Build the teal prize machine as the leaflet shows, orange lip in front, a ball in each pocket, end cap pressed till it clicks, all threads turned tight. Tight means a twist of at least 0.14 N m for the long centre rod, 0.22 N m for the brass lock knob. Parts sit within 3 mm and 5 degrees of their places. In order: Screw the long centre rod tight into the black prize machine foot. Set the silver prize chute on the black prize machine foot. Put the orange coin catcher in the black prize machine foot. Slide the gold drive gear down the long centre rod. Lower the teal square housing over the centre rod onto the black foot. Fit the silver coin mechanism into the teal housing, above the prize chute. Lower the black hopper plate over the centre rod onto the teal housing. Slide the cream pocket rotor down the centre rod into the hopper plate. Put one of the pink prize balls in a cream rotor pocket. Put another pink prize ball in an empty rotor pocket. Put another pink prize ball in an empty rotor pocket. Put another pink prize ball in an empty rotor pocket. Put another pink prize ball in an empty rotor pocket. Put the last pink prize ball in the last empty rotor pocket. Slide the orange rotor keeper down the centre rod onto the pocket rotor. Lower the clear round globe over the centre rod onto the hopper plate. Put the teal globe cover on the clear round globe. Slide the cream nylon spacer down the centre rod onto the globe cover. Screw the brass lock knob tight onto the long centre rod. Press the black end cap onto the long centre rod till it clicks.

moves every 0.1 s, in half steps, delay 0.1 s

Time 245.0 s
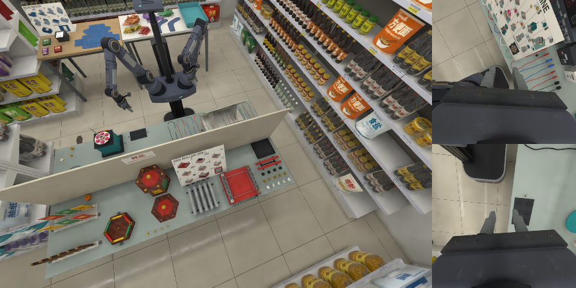C564 R334790472518598510549500413037e336678522 L476757521537593493482500402037e485681594

B492575501
B492577501
B492576500
B491577500
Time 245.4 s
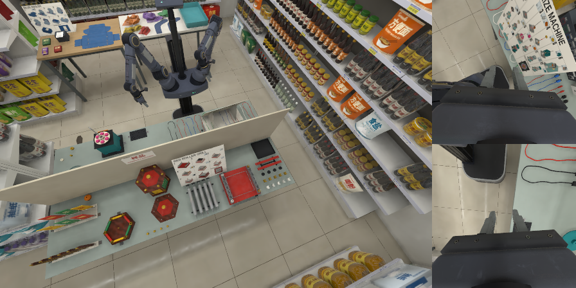C564 R364790487518598510549500413037e366678536 L506757536537593494482500402037e516681609

B491574501
B492575501
B492576500
B492573500
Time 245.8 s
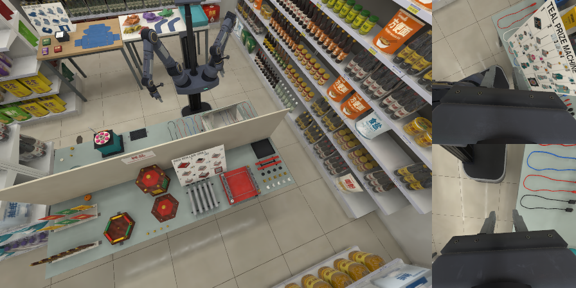C564 R393790501518598510550500413037e395678550 L536757551537593494483500402037e544681623

B491573500
B492570500
B492569500
B492569501
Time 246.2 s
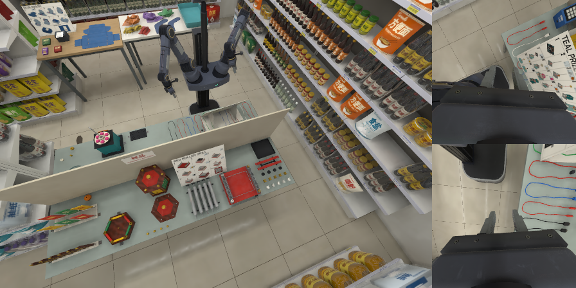C564 R421790515518598510550500413037e423678564 L564757564537593494483500402037e573681637

B493565501
B493565500
B493562500
B493560500
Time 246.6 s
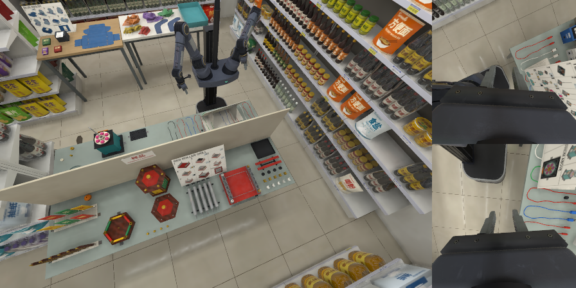C564 R447790527518598510550500413037e449678577 L589757577537593494483500402037e598681650

B494557500
B494555500
B495551501
B495550501
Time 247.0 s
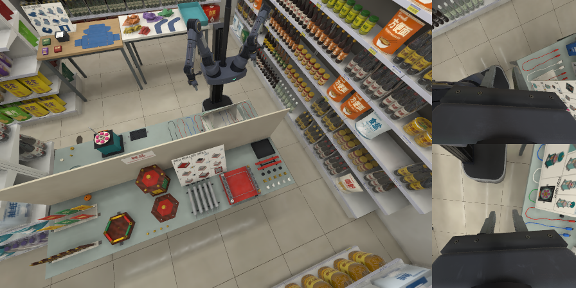C564 R468790538518598510550500413037e470678587 L611757588537593494483500401037e619681660

B495546500
B495544500
B495540500
B495537500
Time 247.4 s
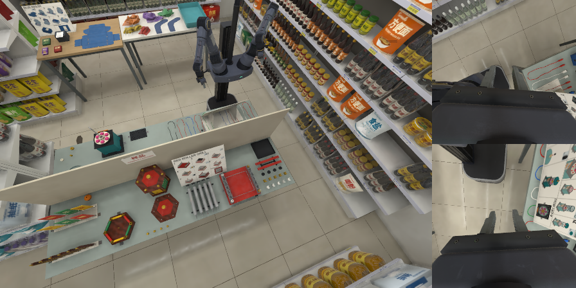C564 R486790546518598510550500413037e487678595 L628757596537593494483500401037e636681669

B496534500
B497531500
B497526500
B497523500
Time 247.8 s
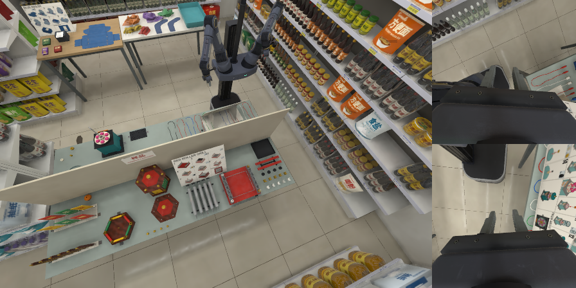C564 R498790552518598510550500413037e499678602 L640757602537593494483500401037e649681675

B498520500
B498516500
B499512501
B499509500
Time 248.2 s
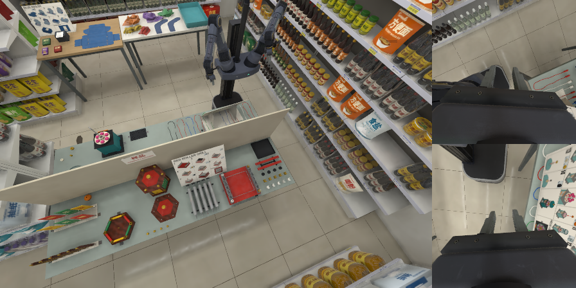C564 R505790555518598510550500413037e506678605 L647757606537593494483500401037e655681678

B500505500
B500502499
B500503495
B500508489
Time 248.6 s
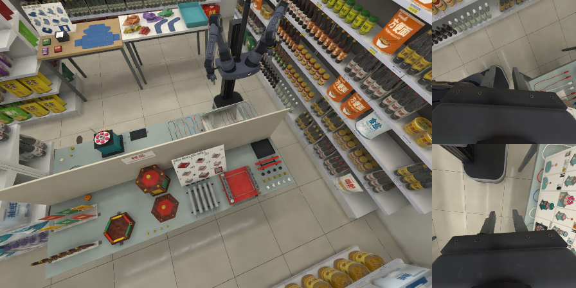C564 R505790556518598510549500413037e507678606 L648757606537593493482500402037e657681678

B500513482
B500518475
B500522468
B500526461
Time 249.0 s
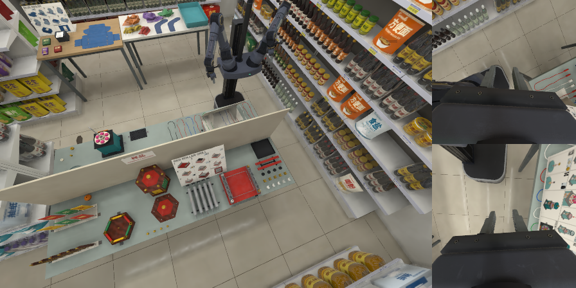C564 R506790564519598509543500410037e511678613 L651757603537593491475500403037e665681675

B501530455
B501534450
B501539443
B501542439
